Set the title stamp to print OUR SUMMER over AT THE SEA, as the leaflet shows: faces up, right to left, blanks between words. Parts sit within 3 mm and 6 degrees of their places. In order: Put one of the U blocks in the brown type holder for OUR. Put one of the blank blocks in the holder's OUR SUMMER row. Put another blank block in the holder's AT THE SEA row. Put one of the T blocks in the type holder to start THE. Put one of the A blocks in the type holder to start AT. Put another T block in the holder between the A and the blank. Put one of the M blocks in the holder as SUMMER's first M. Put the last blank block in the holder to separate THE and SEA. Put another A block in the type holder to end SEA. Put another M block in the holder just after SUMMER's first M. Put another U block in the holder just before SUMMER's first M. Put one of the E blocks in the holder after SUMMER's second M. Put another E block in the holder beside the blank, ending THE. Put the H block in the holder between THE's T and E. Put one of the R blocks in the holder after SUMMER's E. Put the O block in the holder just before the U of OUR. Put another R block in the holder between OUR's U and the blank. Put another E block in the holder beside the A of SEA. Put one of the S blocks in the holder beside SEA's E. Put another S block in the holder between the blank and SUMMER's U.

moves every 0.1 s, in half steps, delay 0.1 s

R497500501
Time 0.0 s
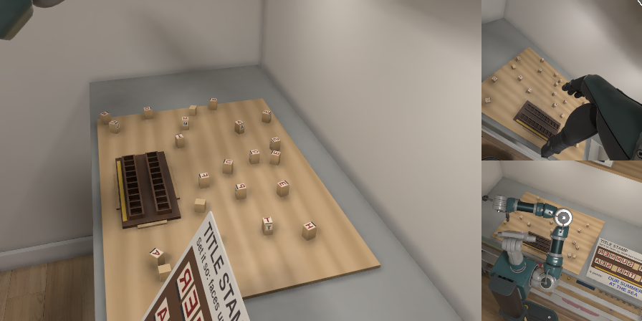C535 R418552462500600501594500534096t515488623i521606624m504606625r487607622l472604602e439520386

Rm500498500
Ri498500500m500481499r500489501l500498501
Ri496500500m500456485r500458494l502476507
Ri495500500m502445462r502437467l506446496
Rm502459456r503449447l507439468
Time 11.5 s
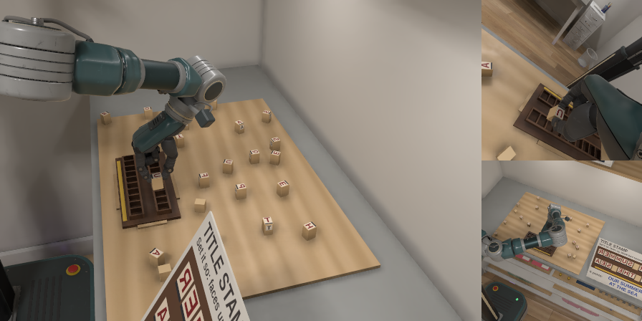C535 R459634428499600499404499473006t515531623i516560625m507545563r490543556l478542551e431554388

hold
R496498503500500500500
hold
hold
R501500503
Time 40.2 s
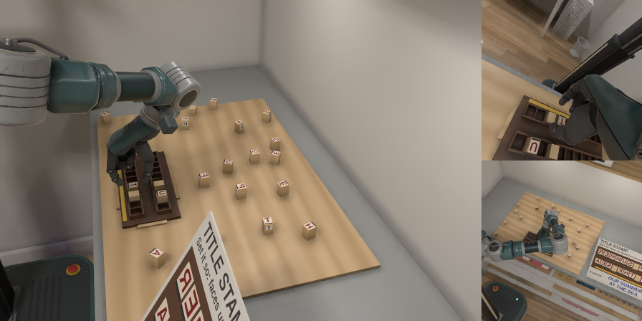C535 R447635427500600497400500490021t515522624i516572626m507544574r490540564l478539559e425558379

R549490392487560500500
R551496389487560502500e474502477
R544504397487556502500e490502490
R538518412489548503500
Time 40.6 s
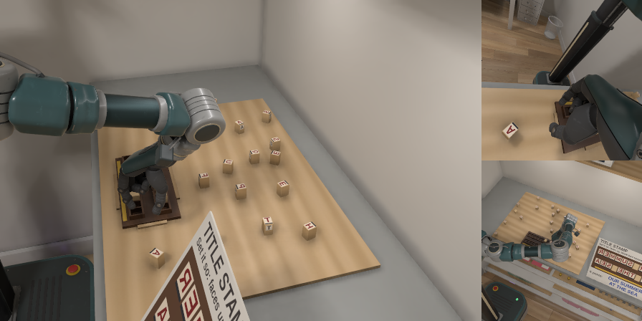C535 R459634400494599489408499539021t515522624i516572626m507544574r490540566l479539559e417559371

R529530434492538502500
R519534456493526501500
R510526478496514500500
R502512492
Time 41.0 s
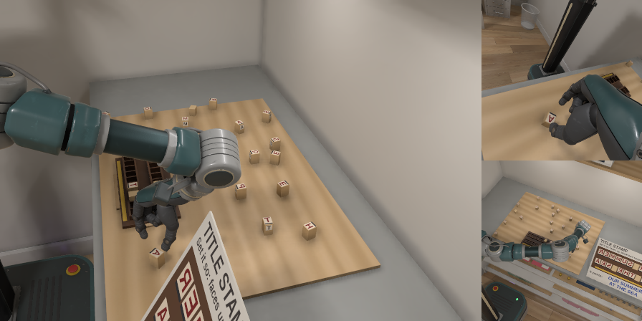C535 R463640389489598486418499557021t515522624i516572626m507544574r490540566l479539559e418561372

hold
hold
hold
hold
R496508503
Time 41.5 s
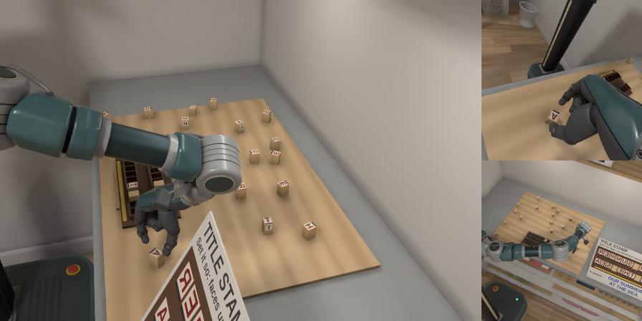C535 R463641388490598486418500558021t515522624i516572626m507544574r490540566l479539559e419562373

R495518502t500502500i500497500
R496524500t500505500i500494500
R496524500
R497516501t500504500i500494500
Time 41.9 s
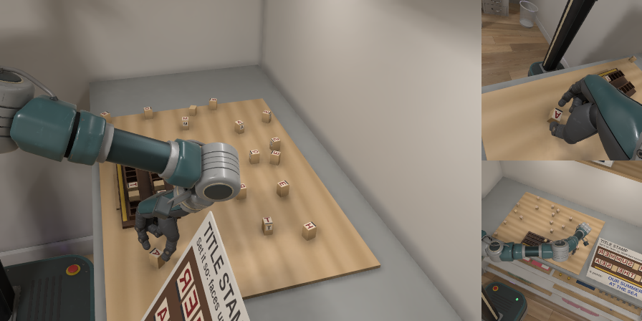C535 R463646388490598486418500558015t515526624i516568626m507544574r490540566l479539559e419564374

R497506501t500504500i500494500
Rt500504500i500494500
Rt500504500i500494500
R498496504t500502500i500496499
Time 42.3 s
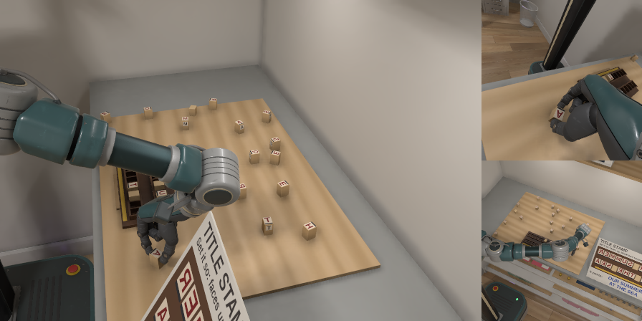C535 R463647388490598486418500558010t515528625i515563626m507544574r490540566l479539559e420564374

R498492504t500507498i501491497m500500499r500500498l500500499
R497478501t501513496i502487495m500500497r500500497l501500497
R497466501t501515495i502486495
R494456508500494500500t501516495i502486495m500500497r500500497
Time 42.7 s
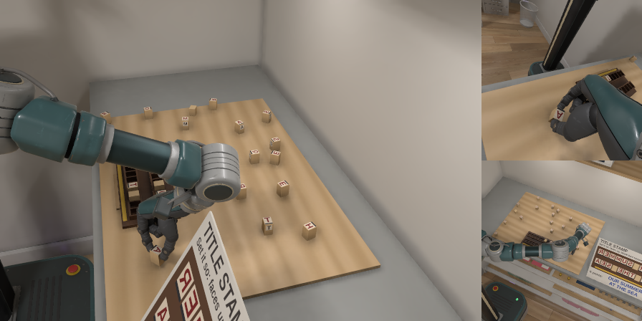C535 R463644388490598486418500558009t515529624i515561625m507544572r491540564l479539557e419564373

R488450518500486500500m500500497r500500497l501500498
R477452538500470500500t501515496m500500497l500500498
R468460560500452500500m500500497r499500497l500500498
R456470586500434500500m500500497l500500498e515476515
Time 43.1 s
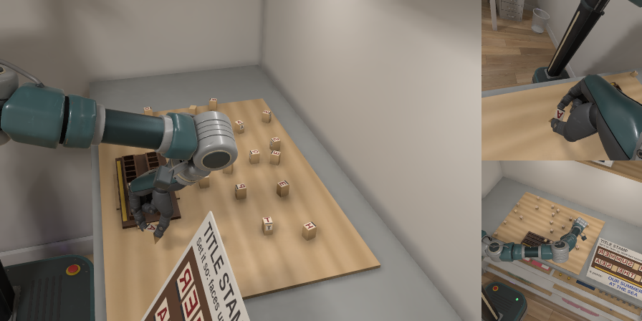C535 R460634394493599485410500543008t515529624i515561625m507544569r491540561l479539555e417560371

R449482600500422500500m500500497r500501497l500501498
R453498593499426502500
R459514576499440502500m500500497r500501498l500501498
R470522552502458501500
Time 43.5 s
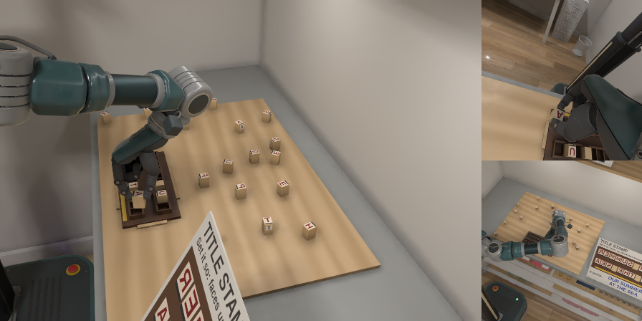C535 R450633415503598482401500486008t515529624i515561625m507544565r490541558l479540552e423556377

R480524533502472501500
R489528517m500501499r500501499l500501499
R494530506
R497518501500500500500
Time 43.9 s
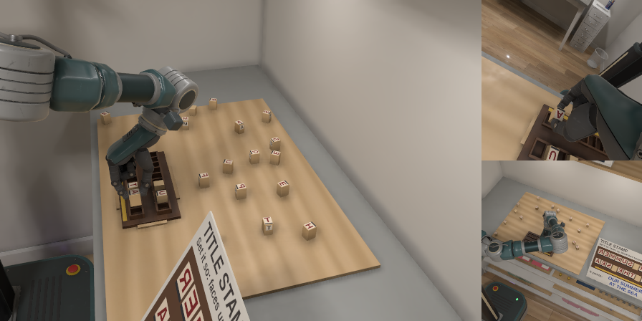C535 R448639420505598483404500473009t515529624i515561625m507545563r490542556l478541551e426558381

Rt502515496r499502499
hold
hold
R497502501501502498500
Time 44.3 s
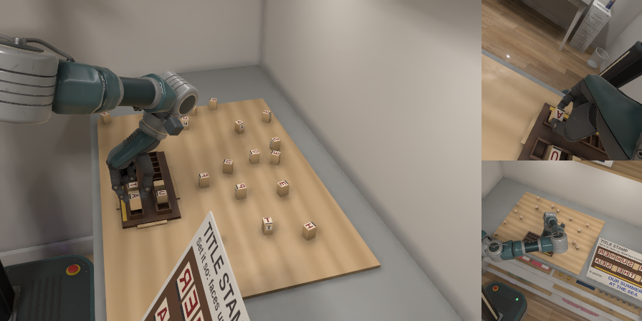C535 R448640420505598483404500473009t515529624i515561625m507545563r490543556l478542551e426558381

R497504501501504498500
R496506500501504498500
R497508501
R497510501
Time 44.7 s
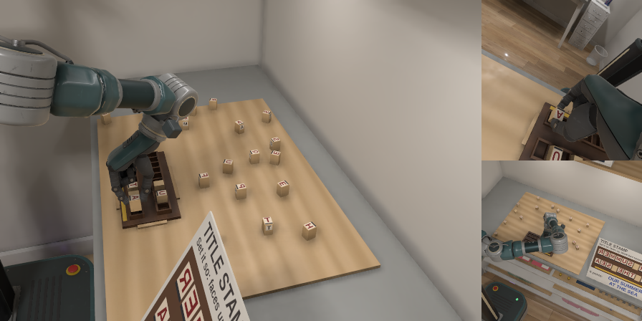C535 R448641419505599484403501475009t515529624i515561625m507545563r490543556l478542551e426559380

R497510501
R497510501
R497510501
R497510501
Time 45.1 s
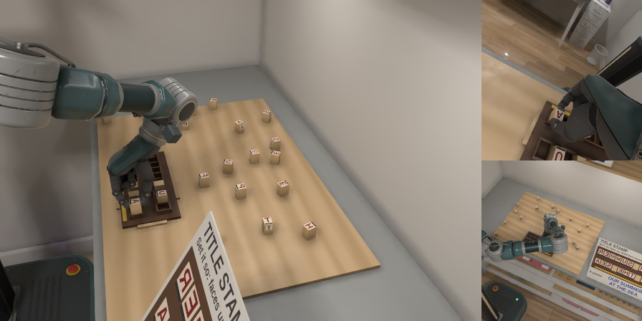C535 R448643419505599484403501475009t515529624i515561625m507545563r490543556l478542551e426560381

R497510501
R496510503
R498506504
R497498501
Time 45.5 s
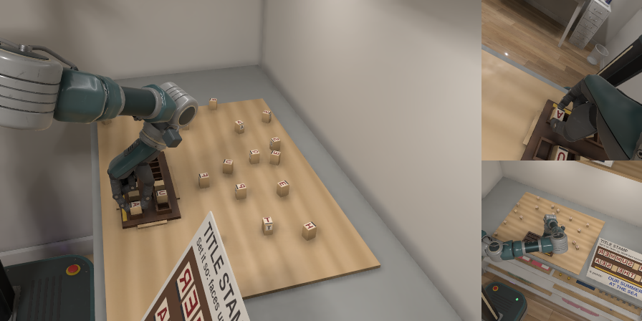C535 R448645419505599484403501475009t516529624i515561625m507545563r490543556l478542551e427561381

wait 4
R499500502
Rt501512497i502489497
Rt500505499i501496499
Rt500499500i500501500
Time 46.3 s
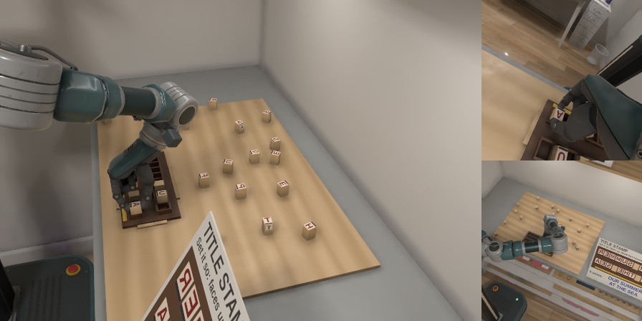C535 R448645419505599484403501475009t516529624i516561625m507545563r490543556l478542551e427561381

Rt500499500
Rt500498500i499501500
Rt500498500i500502500
Rt500496500i500504500
hold
Rt500499500i500504500m500500503r500499502l500499501
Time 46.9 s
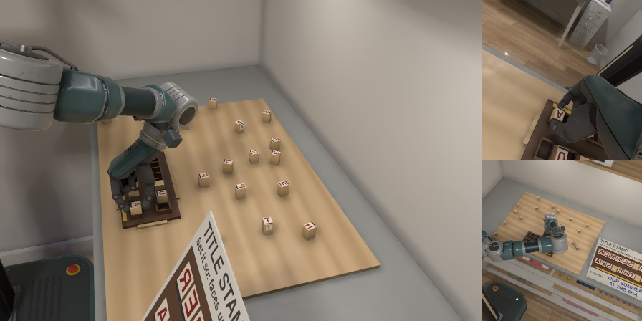C535 R448645419505599484403501475014t515526624i515564626m507545563r490543556l478542551e427561381

Rt500501500m500499506r500498506l501498505
R497496501t499500500i500503500r500498504l500499504
R497484501t500497500i500504500m499500506r500498507l501499506
R499470502t500497500m499500502
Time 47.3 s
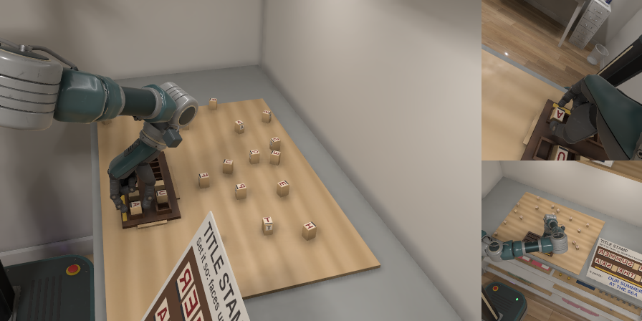C535 R448645419505599484403501475017t515524624i515569626m507544568r490541560l478540555e426560381

R504462502500496500500m500500502r500499505l501499504
R512462499500490500500m500500502l500500502
R534466496502478501500
R557470492504464502500m500500502
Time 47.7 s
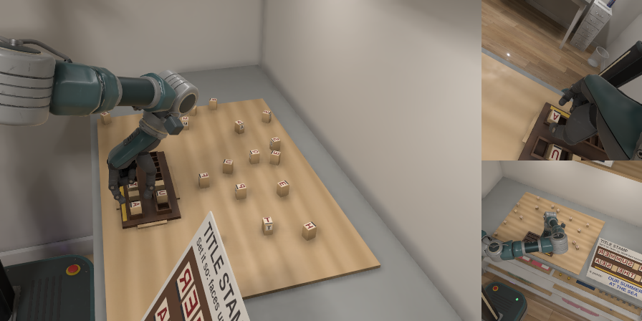C535 R450637419506599485405501470021t515522624i515572626m506544572r490540566l478539559e426557381

R581476489505448503500m500500502
R599482485505436503500
R606490484504432505500e527486539
R609496484503430506500
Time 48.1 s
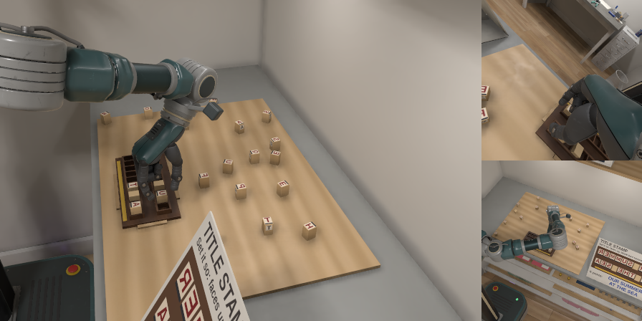C535 R469633416508599492425501434021t515522624i515572626m506544574r490540566l478539559e431555388

R609498484503430506500
R609500484503430504500
R609500484503430504500
R608500485502430505500
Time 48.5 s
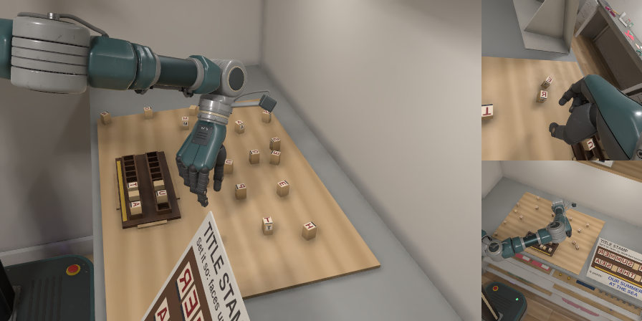C535 R493633412505600499467501406021t515522624i515572626m506544574r490540566l478539559e436555396

R597512489500438504500
R580526491498448504500
R557536492499462502500
R534538496500474500500
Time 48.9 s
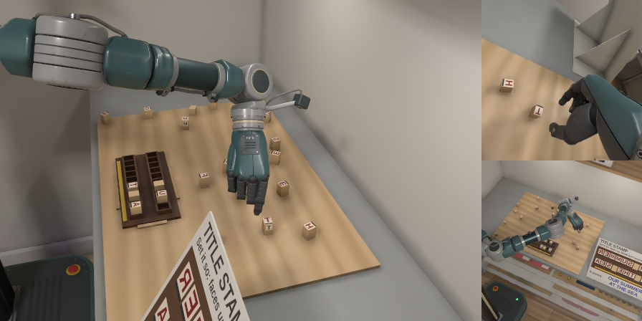C535 R511635410500600500506500400021t515522624i515572626m506544574r490540566l478539559e439557401

R516526500
R504510500499496497500
R497500501
hold
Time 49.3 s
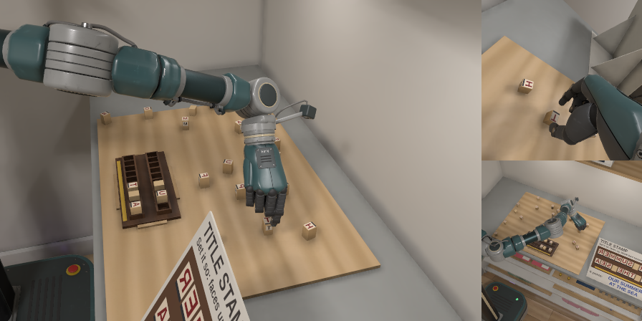C535 R516641409500600500518500402021t515522624i515572626m506544574r490540566l478539559e440561404

hold
R495508502
R490518501t500502500i500497500
R491524500t500505500i500494500
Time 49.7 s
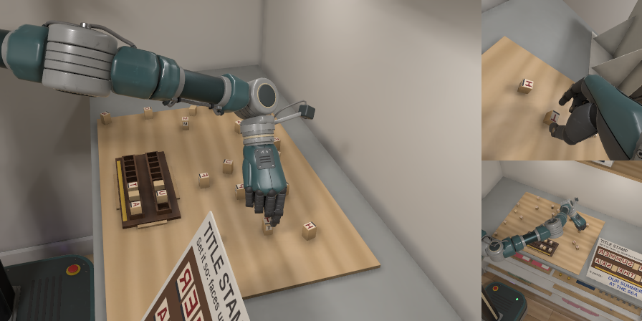C535 R516642409500600500518500402021t515522624i515572626m506544574r490540566l478539559e440561404

R494522499
R496514503t500504500i500494500
R496506503t500504500i500494500
Rt500504500i500494500
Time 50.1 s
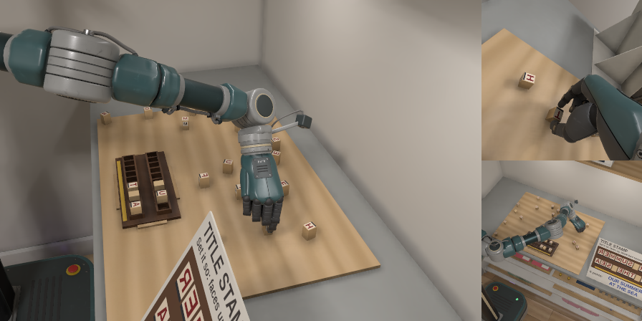C535 R515647409500600500517500402013t515527624i516565626m506544574r490540566l478539559e440564404

Rt499504500i500494500
R497496501t500502500i500496499
R499492502t500507498i501491497m500499498r500501498l501500499
R499480502t501513496i502487495m500500497r500500497l501500497
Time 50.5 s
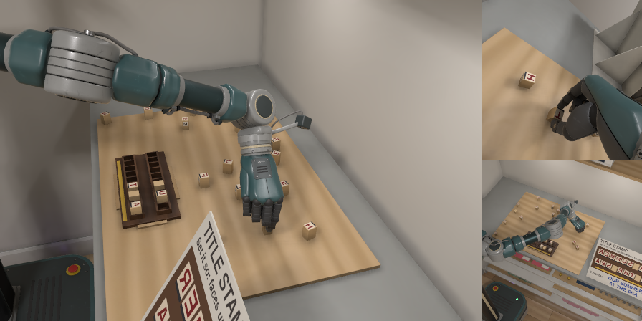C535 R515646409500600500518500402010t515528625i515562626m506544574r490540566l478539559e440564404

R496466503t502515495i503486495
R489456503500504500500t502516495i503486495m500500497r500500497e495476493
R480448503500510500500m500500497r500500497l501500498e498470495
R461446509500522500500m500500497l501501498
